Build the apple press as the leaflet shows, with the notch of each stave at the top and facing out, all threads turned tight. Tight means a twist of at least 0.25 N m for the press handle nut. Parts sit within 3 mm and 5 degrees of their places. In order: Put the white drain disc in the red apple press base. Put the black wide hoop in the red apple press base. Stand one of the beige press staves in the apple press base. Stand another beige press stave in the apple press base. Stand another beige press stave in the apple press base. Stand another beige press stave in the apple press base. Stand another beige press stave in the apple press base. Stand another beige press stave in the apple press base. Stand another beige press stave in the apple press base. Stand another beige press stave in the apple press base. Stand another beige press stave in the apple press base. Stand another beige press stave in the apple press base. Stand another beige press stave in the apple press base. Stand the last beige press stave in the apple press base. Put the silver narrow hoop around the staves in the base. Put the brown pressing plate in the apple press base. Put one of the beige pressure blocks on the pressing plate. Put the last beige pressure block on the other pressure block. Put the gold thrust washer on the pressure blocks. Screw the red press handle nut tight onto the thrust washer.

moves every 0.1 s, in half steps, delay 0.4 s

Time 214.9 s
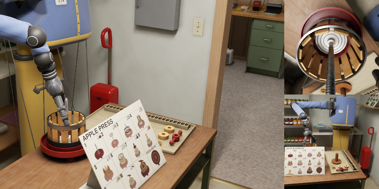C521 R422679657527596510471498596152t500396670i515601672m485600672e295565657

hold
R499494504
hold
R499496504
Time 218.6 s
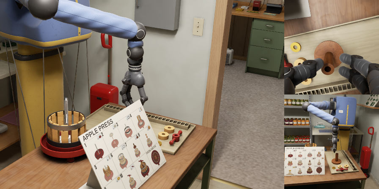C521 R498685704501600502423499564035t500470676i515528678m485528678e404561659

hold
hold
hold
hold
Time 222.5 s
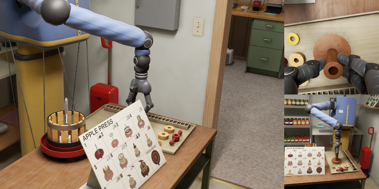C521 R504694707500600500418500558023t500477676i515521677m485525678e414567664

R418418449500510500500e406456466
R408430446501510503500t500533483e394468464
R407430445501512503500e394466471
R408432446499512502500e393468474
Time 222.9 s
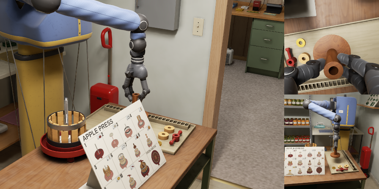C521 R497674703501600500421501562022t500478675i515521677m485525678e406555660

R408432446499512502500e391470480
R408432446501512503500e391474484
R408432446501512503500e388480488
R409430444499512502500e389480492
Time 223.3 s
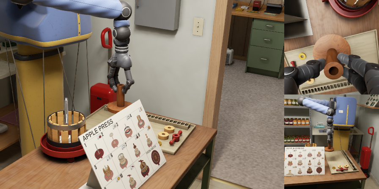C521 R479660691501600500426501567022t500478675i515521677m485525678e385546653

R407432443499510502500e391486497
R408432446499510502500e389478503
R410434448501510503500e399468510
R412434447499510502500e401454517
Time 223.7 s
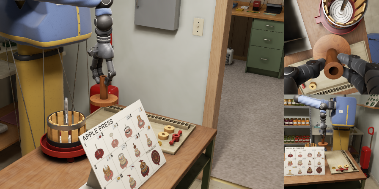C521 R460646679501600500432500573022t500478675i515521677m485525678e361540649

R410442447499510502500e402454522
R412454447499510502500e408462524
R435496461499508502500e439472519
R465538480e474490508
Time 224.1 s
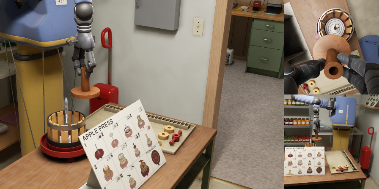C521 R441633668501600500438500578022t500478675i515521677m485525678e338535650

R487542494499502502500e496502501
hold
R501498504
hold
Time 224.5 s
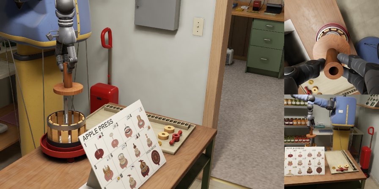C521 R426629658501600500443500582022t500478675i515521677m485525678e319527655

Ri500473488m500471488
hold
R498498499502500501500
R492500497504500501500
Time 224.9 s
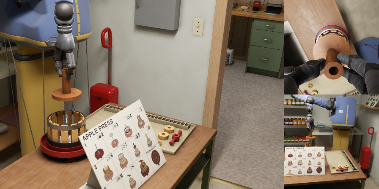C521 R425633657500600500443500582022t500478675i515521677m485525678e319526655

R491502497506500500500
R494506500
R497510501
R501514504
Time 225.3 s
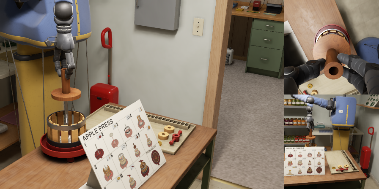C521 R424633657500600501443500582022t500478675i515521677m485525678e319526655

R501512504
hold
hold
hold
